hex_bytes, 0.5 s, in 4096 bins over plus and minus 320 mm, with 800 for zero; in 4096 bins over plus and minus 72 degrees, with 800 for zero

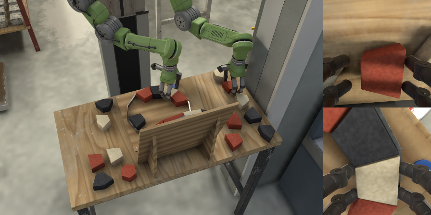R 32 1121 1024, 0 100 0, 43 0 90, 47, tips 18 -31 146, 18 32 146, -18 32 146, -18 -32 146. L 327 1127 1067, 0 100 0, -22 0 98, 66, tips 18 41 146, 18 -41 147, -18 -41 146, -18 41 146. Base. Camera 1161, 0 77 64, 100 0 0

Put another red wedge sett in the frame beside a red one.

7FF8038008008008008B98007A780980086680B80086580C80079A80C8008008008008008009008008048018008278008008278008007FE801800800800
